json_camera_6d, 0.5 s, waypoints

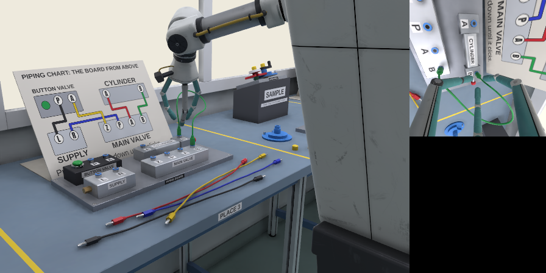R -71 -54 1120, -9 76 65, -17 -65 74, 27, tips 0 -20 200, 17 11 200, -17 10 200. Base. Camera 1187, 1 -96 -29
{"arm": {"position": [-0.071, -0.054, 1.120], "rotation": [-0.981, 0.046, -0.186, -0.171, -0.653, 0.738], "gripper": 0.027, "thumb": [0.000, -0.020, 0.200], "index": [0.017, 0.011, 0.200], "middle": [-0.017, 0.010, 0.200]}, "base": [0.000, 0.000, 0.000]}

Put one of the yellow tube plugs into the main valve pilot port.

{"arm": {"position": [-0.034, -0.087, 1.059], "rotation": [-0.838, 0.318, -0.443, -0.545, -0.484, 0.685], "gripper": 0.026, "thumb": [0.000, -0.020, 0.200], "index": [0.016, 0.010, 0.200], "middle": [-0.017, 0.010, 0.200]}, "base": [0.000, 0.000, 0.000]}
